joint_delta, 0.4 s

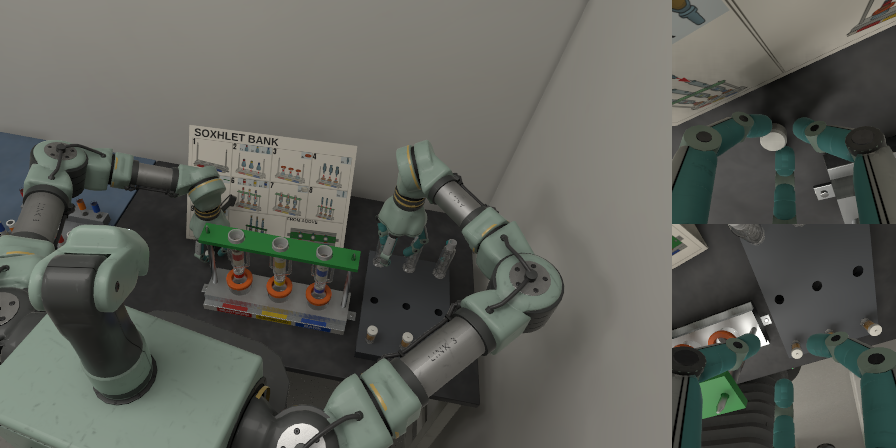R joints 108 41 -101 93 -112 109 -35, 526 -240 240, 0 0 -100, -64 -77 0, 46, tips 0 -31 147, 26 15 147, -26 15 147. L joints 87 35 -108 92 -118 83 -36, 520 199 21, 0 0 -100, 34 -94 0, 23, tips 0 17 146, 19 -10 146, -17 -9 146. Torso joints 342. Base. Camera -136 -253 1008, 66 14 -74, 32 -94 10

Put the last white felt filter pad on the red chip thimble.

R500500500500500500500501t500501500i500500500m500500500 L578511514528534572508486t500501499i498500499m503500499 B500500500
